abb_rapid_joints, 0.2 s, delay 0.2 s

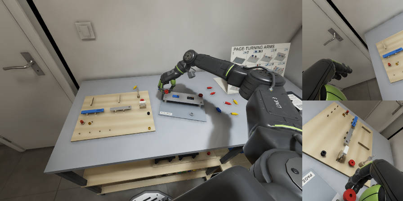R joints 81 55 -86 66 120 -65 -65, 553 -322 100, 0 1 -100, 38 93 1, 18, tips 15 29 124, 24 61 126, 6 62 125, -11 43 56, -22 41 51. L joints -1 120 34 124 105 -71 50, 378 272 375, 0 0 -100, -100 0 0, 96, tips 15 12 123, 21 -106 124, 4 -106 125, -13 -107 122, -28 -104 102. Torso joints 401. Base. Head -23 46. Camera 96 -32 571, 64 -27 -72, -39 -92 0
T_ROB_R: MoveAbsJ [80.5,54.6,-86.3,66.5,120.3,-65.3,-65.0], vmax, fine, tool0;
T_ROB_R: g_MoveTo 17.8;
T_ROB_R: Set_thumb [15.1,29.0,124.3];
T_ROB_R: Set_index [23.7,61.3,125.6];
T_ROB_R: Set_middle [5.9,62.2,125.4];
T_ROB_R: Set_ring [-10.5,42.5,55.8];
T_ROB_R: Set_little [-22.0,41.4,50.8];
T_ROB_L: MoveAbsJ [-1.4,120.3,34.1,124.2,105.4,-70.5,49.9], vmax, fine, tool0;
T_ROB_L: g_MoveTo 96.0;
T_ROB_L: Set_thumb [15.0,12.0,123.1];
T_ROB_L: Set_index [21.1,-105.6,124.2];
T_ROB_L: Set_middle [4.0,-106.2,125.3];
T_ROB_L: Set_ring [-12.6,-106.9,121.5];
T_ROB_L: Set_little [-28.2,-104.4,102.2];
Set_torso [400.8];
Set_base [0.0,0.0,0.0];
Set_head [-22.9,45.7];

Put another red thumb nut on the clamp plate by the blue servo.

T_ROB_R: MoveAbsJ [76.8,53.7,-85.9,64.9,120.2,-63.1,-67.5], vmax, fine, tool0;
T_ROB_R: g_MoveTo 3.3;
T_ROB_R: Set_thumb [15.5,39.1,121.8];
T_ROB_R: Set_index [22.8,56.4,124.3];
T_ROB_R: Set_middle [6.0,56.9,123.1];
T_ROB_R: Set_ring [-10.7,42.8,55.6];
T_ROB_R: Set_little [-21.4,41.0,51.1];
T_ROB_L: MoveAbsJ [-1.4,120.3,34.1,124.2,105.5,-70.5,49.9], vmax, fine, tool0;
